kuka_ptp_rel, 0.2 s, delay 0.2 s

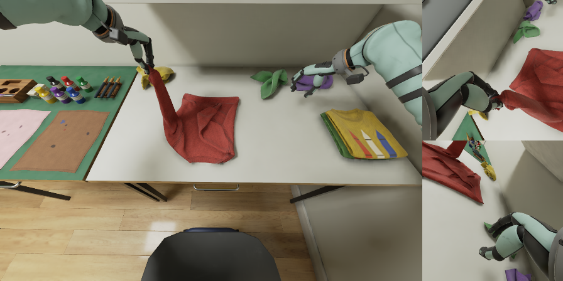R joints 67 68 -30 80 117 -86 0, 635 -316 892, 0 0 -100, 69 72 0, 33, tips 13 16 104, 17 62 106, 3 62 105. L joints 125 74 -97 98 112 -61 47, 618 181 987, 0 0 -100, -92 40 0, 0, tips 13 -29 105, 18 -41 105, 4 -40 106. Torso joints 132. Base. Head 0 41. Camera 221 0 1222, 53 0 -85, 0 -100 0

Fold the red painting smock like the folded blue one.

R: GRIP(33.0)
L: PTP_REL {A1 0.83, A2 -0.55, A3 0.30, A4 -0.03, A5 0.74, A6 -0.96, A7 0.69}
